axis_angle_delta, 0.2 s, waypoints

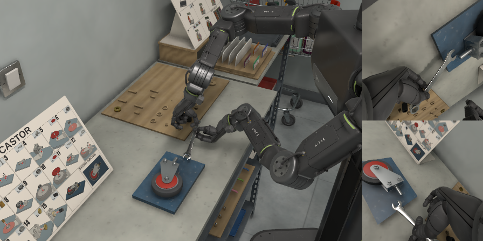R 507 -119 118, -29 15 -95, 94 -17 -31, 15, tips 14 20 90, 14 59 91, 5 36 62, -8 34 55, -18 32 50. L 474 -163 68, 94 -35 0, 0 0 100, 0, tips 13 -34 105, 19 -47 105, 4 -43 106, -9 -36 47, -18 -35 43. Base. Camera 580 904 938, -4 -79 -61, -100 5 0

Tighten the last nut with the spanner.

right position: 1.5 1.1 1.2; rotation: 0.07 -0.23 0.97 11.9; gripper: 1.5; thumb: 0.0 0.0 0.0; index: 0.0 0.0 0.0; middle: 0.0 0.0 -0.1; ring: 0.0 0.0 0.0; little: 0.0 0.0 0.0
left position: 0.0 0.0 0.0; thumb: -0.2 -2.3 -1.1; index: -0.2 1.4 -0.6; middle: 0.0 1.4 -0.8; ring: 0.0 0.1 0.1; little: 0.0 0.0 0.0
base: 0.0 0.0 0.0
